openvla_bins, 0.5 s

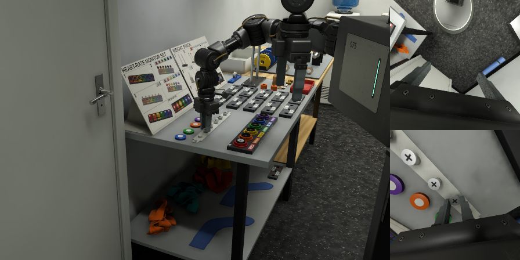R 43 -10 1651, -2 92 39, 59 32 -74, 23. L 220 -100 946, -2 92 39, 11 39 -92, 110. Base. Camera 656, 2 -92 -39

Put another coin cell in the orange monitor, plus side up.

159 98 98 128 128 128 31 128 128 128 128 128 128 255 128 128 128
